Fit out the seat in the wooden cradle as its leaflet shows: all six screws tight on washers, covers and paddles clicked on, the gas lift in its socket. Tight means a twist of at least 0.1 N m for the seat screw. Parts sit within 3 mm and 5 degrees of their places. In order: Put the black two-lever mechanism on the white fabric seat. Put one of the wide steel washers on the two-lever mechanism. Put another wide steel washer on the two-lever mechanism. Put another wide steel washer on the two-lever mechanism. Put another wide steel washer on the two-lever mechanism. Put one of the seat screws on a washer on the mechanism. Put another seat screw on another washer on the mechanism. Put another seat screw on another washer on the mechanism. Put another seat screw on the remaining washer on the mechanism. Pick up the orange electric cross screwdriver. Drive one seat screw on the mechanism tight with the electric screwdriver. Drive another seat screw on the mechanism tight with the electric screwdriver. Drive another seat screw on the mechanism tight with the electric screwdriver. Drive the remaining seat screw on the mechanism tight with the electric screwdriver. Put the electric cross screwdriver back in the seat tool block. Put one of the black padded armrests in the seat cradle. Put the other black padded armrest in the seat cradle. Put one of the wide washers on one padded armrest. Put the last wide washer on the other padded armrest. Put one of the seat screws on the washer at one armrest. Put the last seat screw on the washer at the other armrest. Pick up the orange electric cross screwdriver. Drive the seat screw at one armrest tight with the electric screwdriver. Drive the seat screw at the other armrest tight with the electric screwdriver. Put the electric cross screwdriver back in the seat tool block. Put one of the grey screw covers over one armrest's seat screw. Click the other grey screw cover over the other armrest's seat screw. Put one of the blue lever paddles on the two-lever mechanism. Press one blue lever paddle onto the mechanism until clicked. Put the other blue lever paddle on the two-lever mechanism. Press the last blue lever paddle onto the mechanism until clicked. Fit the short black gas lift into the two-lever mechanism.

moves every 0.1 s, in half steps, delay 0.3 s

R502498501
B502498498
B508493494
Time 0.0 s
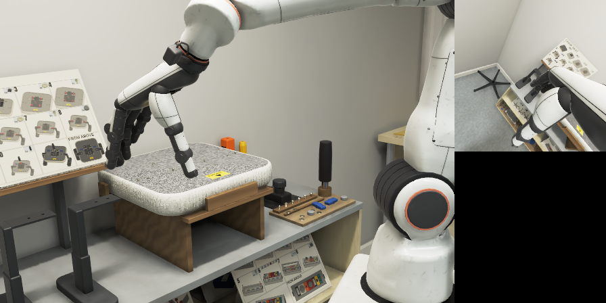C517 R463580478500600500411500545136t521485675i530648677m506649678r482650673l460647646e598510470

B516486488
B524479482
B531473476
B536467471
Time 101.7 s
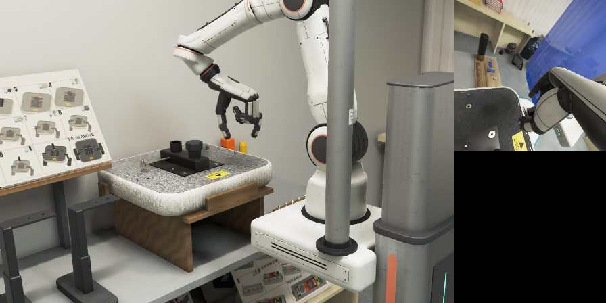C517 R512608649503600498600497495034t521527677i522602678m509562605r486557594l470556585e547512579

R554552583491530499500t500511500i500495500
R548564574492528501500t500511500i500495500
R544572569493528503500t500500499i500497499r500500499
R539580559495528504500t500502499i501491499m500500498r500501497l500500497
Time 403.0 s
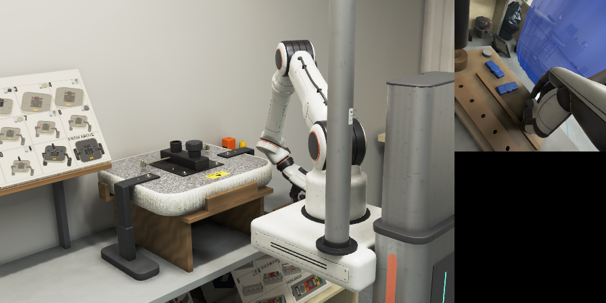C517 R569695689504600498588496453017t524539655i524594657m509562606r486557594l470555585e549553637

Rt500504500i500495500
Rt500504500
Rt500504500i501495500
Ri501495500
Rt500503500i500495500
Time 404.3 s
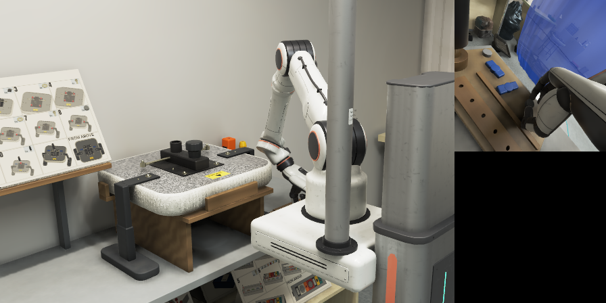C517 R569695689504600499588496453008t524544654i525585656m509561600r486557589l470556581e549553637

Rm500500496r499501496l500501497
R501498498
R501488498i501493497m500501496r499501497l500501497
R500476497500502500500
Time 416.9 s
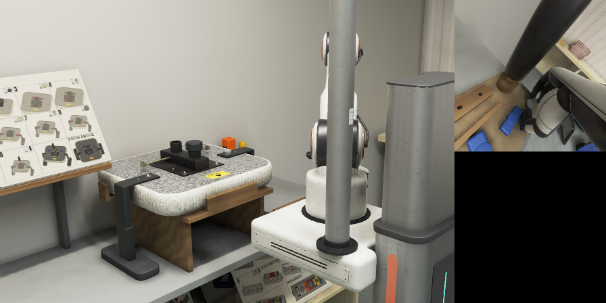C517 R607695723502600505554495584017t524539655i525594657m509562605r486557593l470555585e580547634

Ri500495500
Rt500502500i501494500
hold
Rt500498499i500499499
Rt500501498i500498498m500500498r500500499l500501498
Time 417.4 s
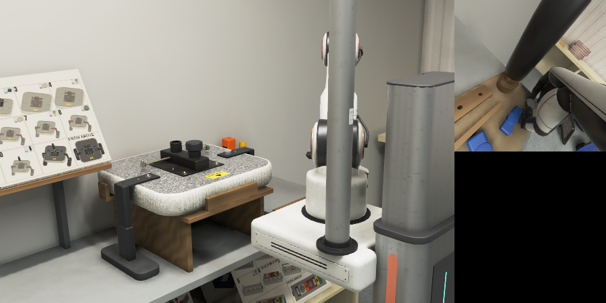C517 R607695723502600505554495584010t524544655i525589657m509562605r486557593l470555585e580547634

Rt501505497i501495497m500499495r500500496l501500496
Rt501507497i501494497l501501496
Rt501506498m500500495r500500496l501501496
Rt501507499i501493498m500500495r500500496l501501496
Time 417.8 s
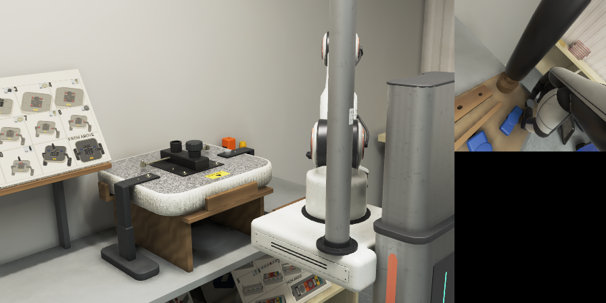C517 R607695723502600505554495584010t524543654i525587657m509562605r486557593l470555584e580547634

Rr499500496
Rt501507498m500500496r499501496l500501497
Rm500500496r500501496l500500497
Rm500500496r500501496l500501497
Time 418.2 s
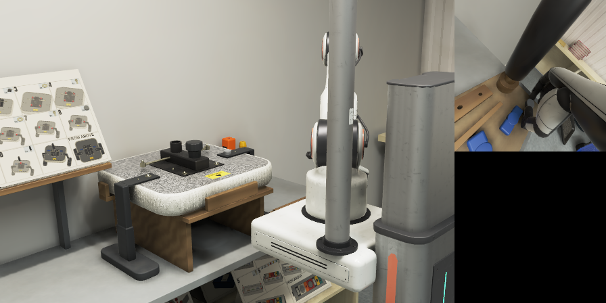C517 R607695723502600505554495584008t525544654i525586656m509561598r486557588l471557579e580547634

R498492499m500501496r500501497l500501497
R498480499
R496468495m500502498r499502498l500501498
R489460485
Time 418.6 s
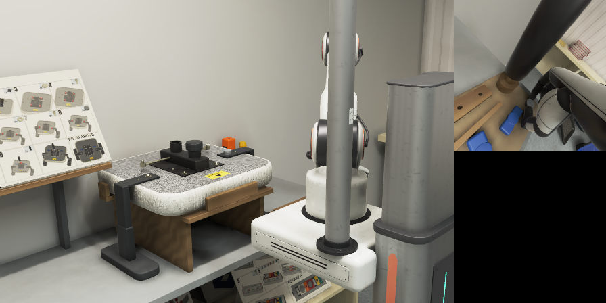C517 R607695723502600505554495584007t525544654i525586657m509561592r486558582l470558575e580547634

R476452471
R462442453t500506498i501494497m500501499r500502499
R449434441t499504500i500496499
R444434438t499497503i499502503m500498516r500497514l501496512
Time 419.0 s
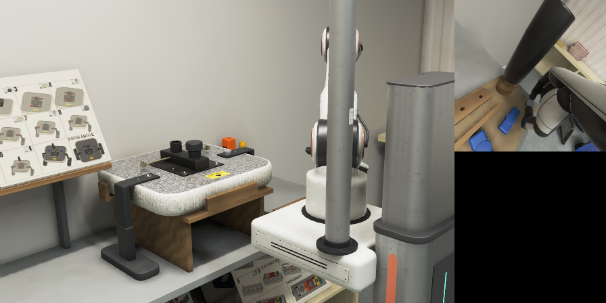C517 R606689722502600505555494584005t525547654i526583656m509563590r486559580l469559573e579543631

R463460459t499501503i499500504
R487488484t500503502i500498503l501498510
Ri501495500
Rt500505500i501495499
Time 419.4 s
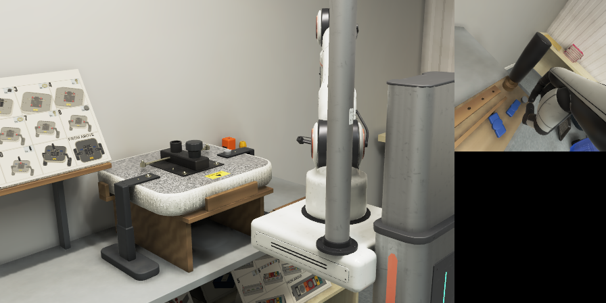C517 R595675710503600506555493584000t525551654i526579656m509561598r486558587l470556579e572528617

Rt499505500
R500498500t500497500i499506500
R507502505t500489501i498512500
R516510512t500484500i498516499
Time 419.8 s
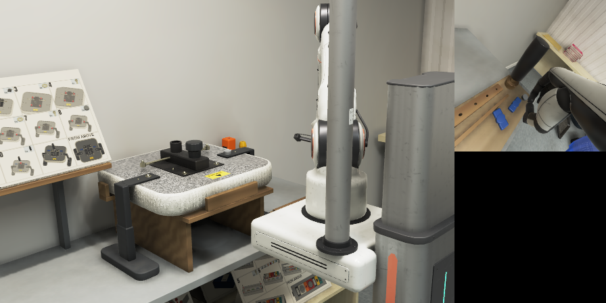C517 R595675709503600505555494584000t525556655i527576657m509561605r486557594l470555585e572528617

R530518526500494500500t499486501i498513499
R538522537501490498500t500492500i499507500
R537524544501490498500t500497499
R531522542502492501500
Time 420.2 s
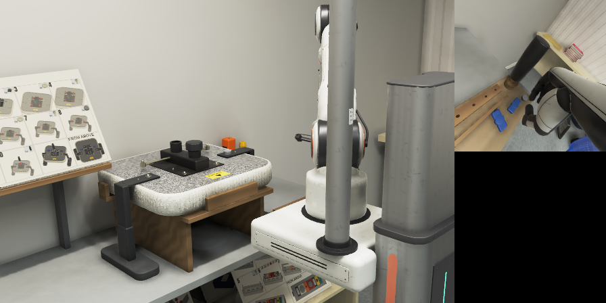C517 R596676711502600505554495584006t524547656i525587657m509562605r486557594l470555585e573529619

R521516532502494501500
R513506519
R504498508
hold
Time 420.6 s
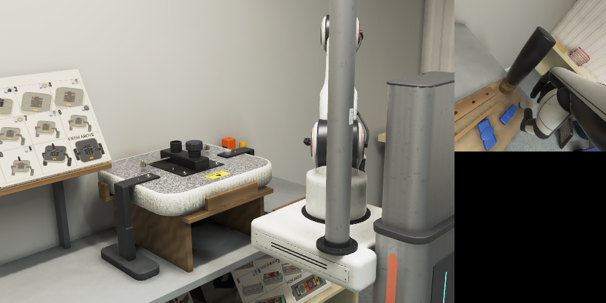C517 R604681720502600504548495587017t524539655i524594657m509561605r486557594l470555585e578536625

R498498499501500498500
hold
hold
R498506499
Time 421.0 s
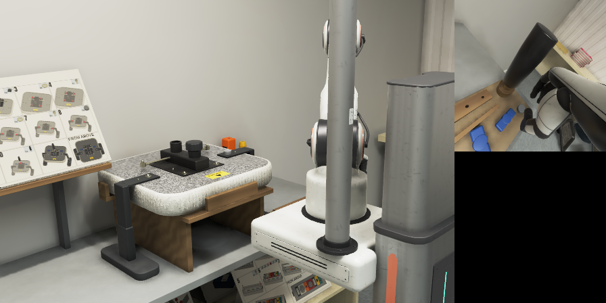C517 R606683722502600505547495588017t524539654i524594657m509561605r486557594l470555585e580538627

R498516499
R498532499
R500540500
R498538499
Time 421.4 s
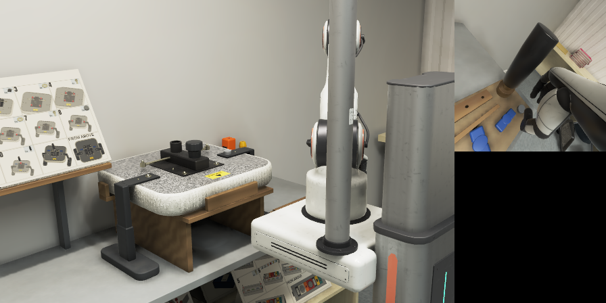C517 R606683723503600505547494588017t524539654i524594657m509561605r486557594l470555585e580539627

R500528500
R500520497
R500514497
hold
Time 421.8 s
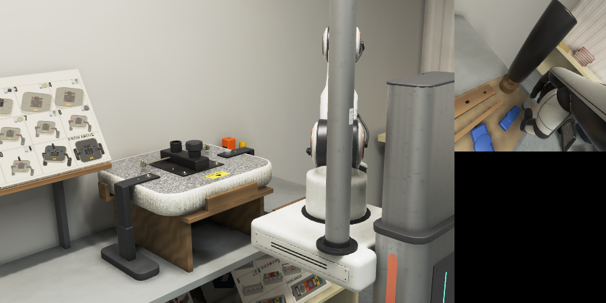C517 R606691723502600505547495588017t524539654i524594657m509561605r486557594l470555585e581544631

hold
R500498497
hold
hold
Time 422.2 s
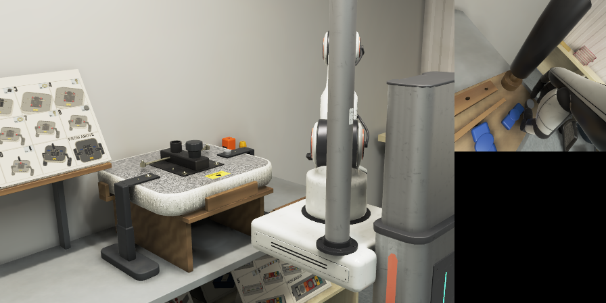C517 R606695723502600505547495588017t524539654i524594657m509561605r486557594l470555585e581546633

Rt500505500i500497500
Rt500507500i500495500
Ri500495500
Ri501495500
Rt500496500i500499499
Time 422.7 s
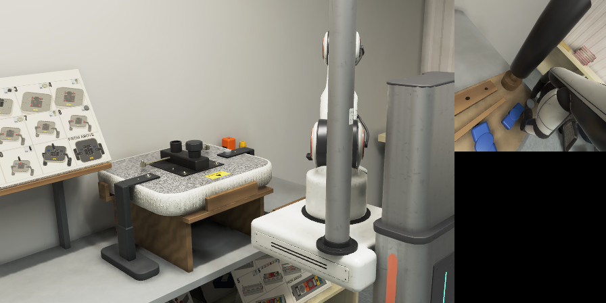C517 R606695723503600505547494588014t524542655i524592657m509561605r486557594l470555585e581546633

Rt501499499i501497498m500500499r500500499l500500499
Rt501503498i501495497m500500496r500500496l501500496
Rt501507497i501492497m500499495
Rm500500495r500500496l501501496
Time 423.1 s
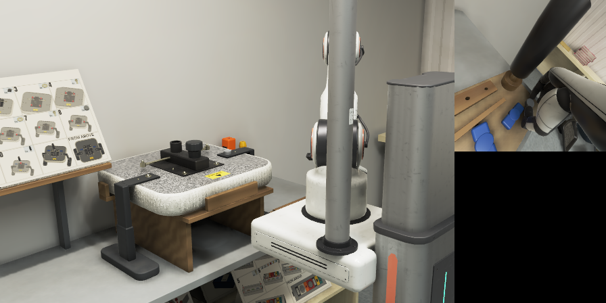C517 R606695723503600505547494588010t524543655i525589657m509561605r486557594l470555585e581546633

Rt501506498m500500495r500500496l501501496
Rt501507498m500500495r500501496
Ri501494498m500500496r500501496l500501497
Rt500507498m500500496r500501496l500501497
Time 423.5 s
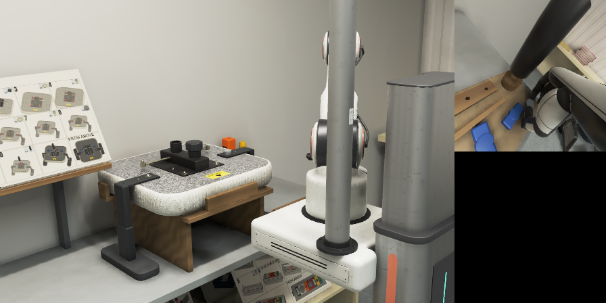C517 R606695723503600505547494588008t525544654i525586655m509561599r486557589l470556580e581546633

R498496499m500500496r500501496l500501497
R498486499
R500474497m500501497r500501497l500501497
R494462488
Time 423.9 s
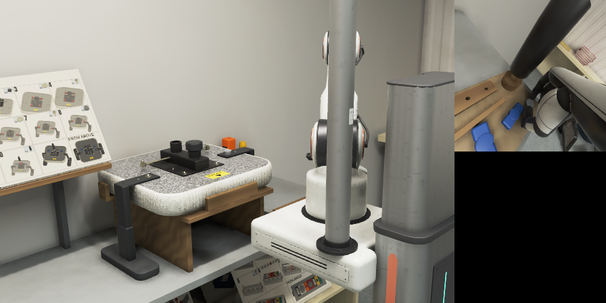C517 R606695723503600505547494588007t525545654i525586655m509561594r486558585l470557576e581546633

R486458475m500502498r499502498l500501498
R473448459
R459438444
R447432433m500501499r500502499
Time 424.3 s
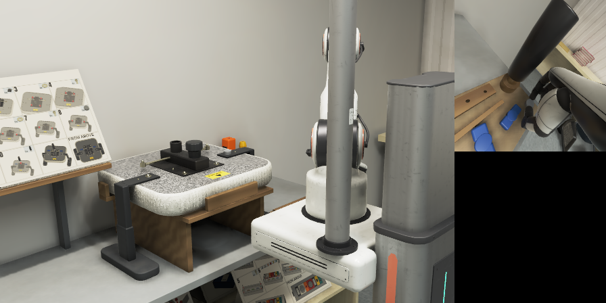C517 R605689721503600505547494588008t524545654i525586656m509562590r486559581l469558573e579540629

R442432429
R438436431
R436436435
R433436435
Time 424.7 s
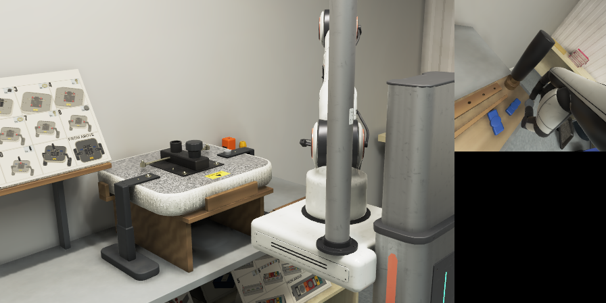C517 R595676709503600506547493588008t524545654i525586656m509564589r486561580l469559572e573526615

R431436438
R429436442
R426438445
R423438445
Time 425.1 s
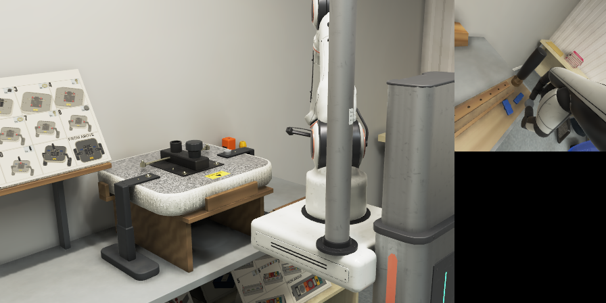C517 R581661695503600507547493588009t524545654i525586656m509564589r486561579l469559572e565515596

R421440449
R420442450
R419442452
R415442454
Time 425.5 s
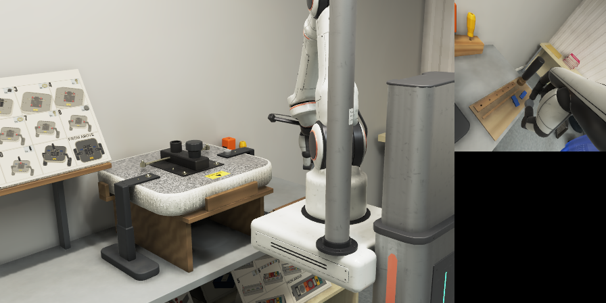C517 R568649685503600507548493588009t524545654i525586656m509564589r486561579l469559572e562510581

R413444457
R411446459
R410446461
R408446464
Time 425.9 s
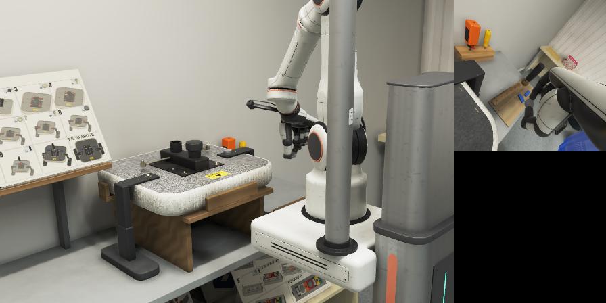C517 R548634673503600507548492588009t524545654i525586656m509564589r486561579l469559572e565508561

R405448464
R405450464
R402452465
R402458465
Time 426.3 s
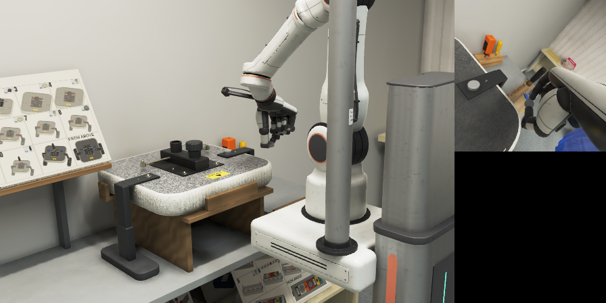C517 R528622664503600507548493588009t524545654i525586656m509564588r486561579l469559572e568508557

R401462466
R400466465
R398472464
R396480463
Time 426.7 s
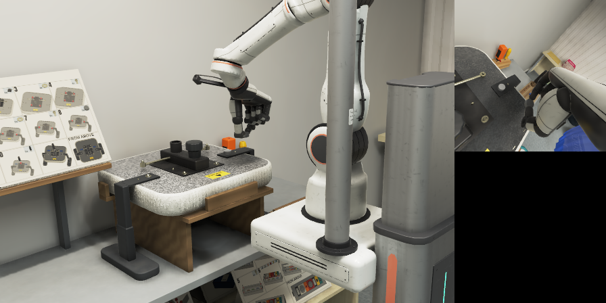C517 R510613657503600506548493588009t524545654i525586656m509564589r486561579l469559572e567508559

R396488463
R396500460
R397510458
R400522458
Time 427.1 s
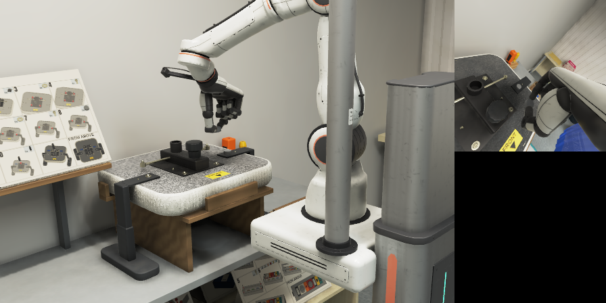C517 R485607647503600506548494588009t524545654i525586656m509564589r486561579l469559572e555509567

R401532456
R406542455
R409546455
R419546459
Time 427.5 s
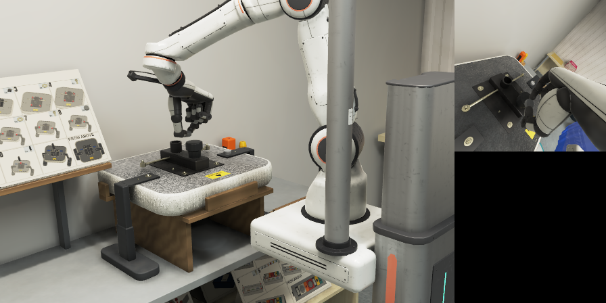C517 R463610638503600505548494588009t524545654i525586656m509564589r486561579l469559572e539512571

R432540464
R453530474
R472518485
R487506494
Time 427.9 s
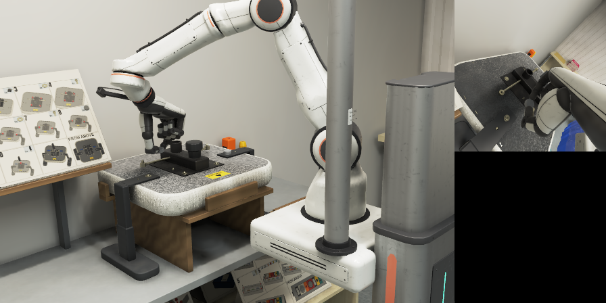C517 R446618630503600505548494588009t524545654i525586656m509564589r486561579l469559572e526517572

hold
hold
hold
hold
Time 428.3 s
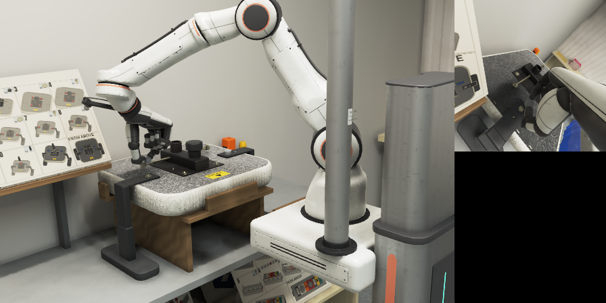C517 R439623625503600505547495588009t524545654i525586656m509564589r486561579l469559572e519521571

hold
hold
R504500501
hold
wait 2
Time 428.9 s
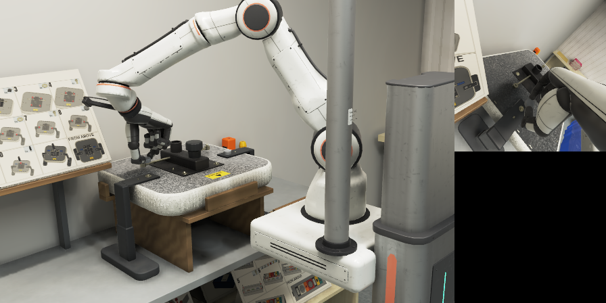C517 R439623625502600504547495588009t524545654i525586656m509564589r486561579l469559572e520521572

R504508501t502513495i502488496m500499502r500499501l501500502
R504520501t503521490i503481491
R504536501t503523489i504479489m500500501l500500501
R503542500t504524488i505477487r499501499
R503536500l500500499
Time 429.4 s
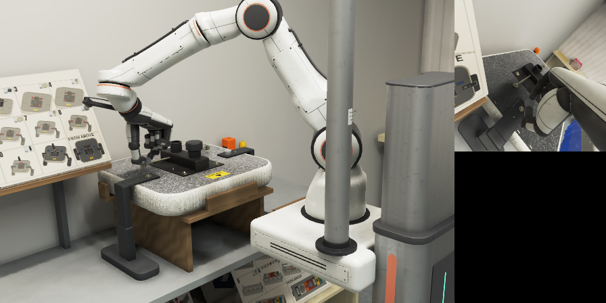C517 R439624626502600504547495588007t524546654i525585656m509564589r486561580l469559572e519521572

R504524501t503524488m500500499
R504516501
R504518501t502522490i504479488
R504522501t503524490i505476487l501501500
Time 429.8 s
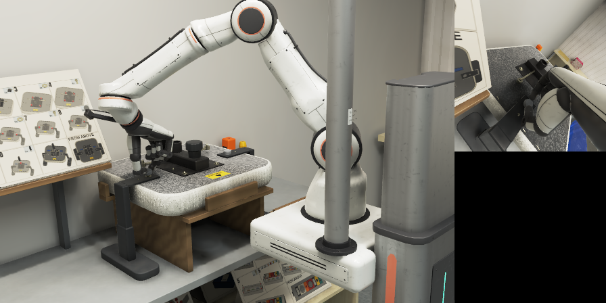C517 R439632626502600504547495588007t525546654i525585657m509564590r485561580l469559573e516523572

R504524501
R506528499i505475486
R506532499
hold
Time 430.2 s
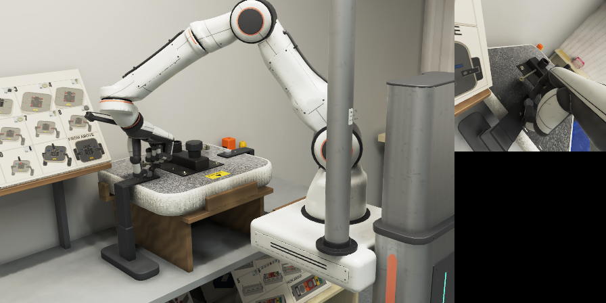C517 R439634626501600505547496588007t525547652i525586657m509564589r485561580l469559572e516523572

R504528501
R504518501
R504508501
R504506501
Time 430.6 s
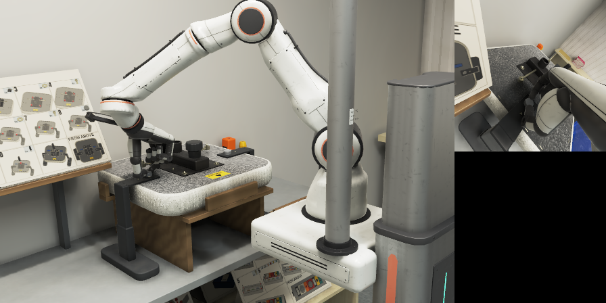C517 R439634626500600505547496588007t525547652i527587657m509564589r485561580l469560572e516523572

hold
hold
R502500501500500500500
hold
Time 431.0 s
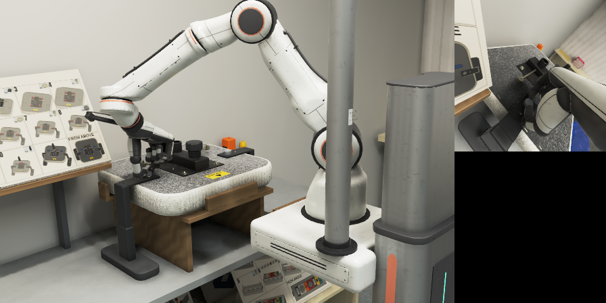C517 R439633626501600504547496588006t525547653i527586657m509564589r485561580l469560572e516523572

hold
hold
R503498500
hold
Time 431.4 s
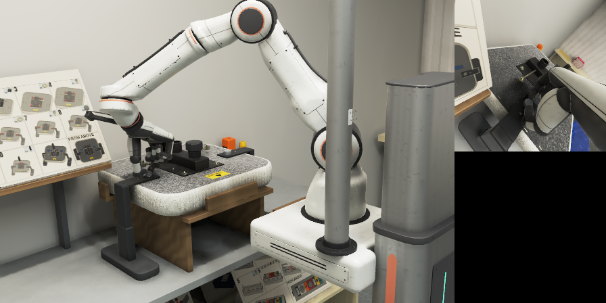C517 R439633626501600504547496588006t525547654i527586658m509564589r485561580l469560572e516523572

hold
hold
R503498500t502523488r500500499
hold
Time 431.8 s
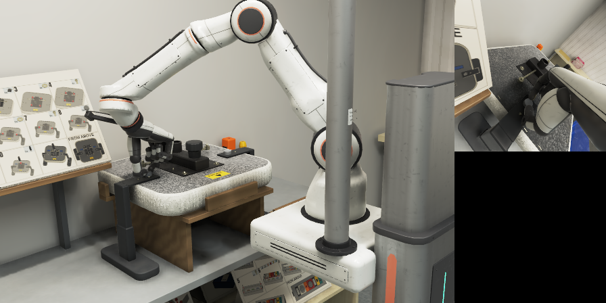C517 R439633626501600504547496588006t525547654i527586658m509564589r485561580l469560572e516523572

hold
Rr501500499
Rt502519491i502480489r501500500l499500500
Rt501507497i501492496
Rt500499500i501500500
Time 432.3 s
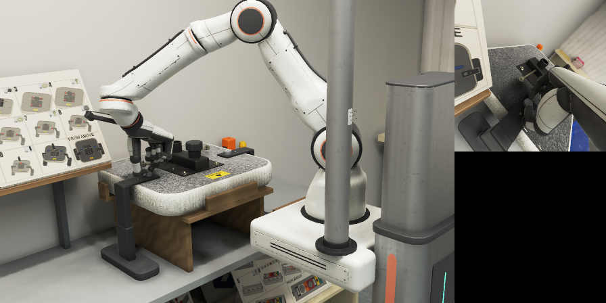C517 R439633626501600504547496588006t525547654i527586658m509564589r486561579l469560572e516523572

Ri501501500
Rt500498500i500503500r499500500l501500500
Rt500497500i500503500
Rt500494500i499507500m500500502r499499501l501499501
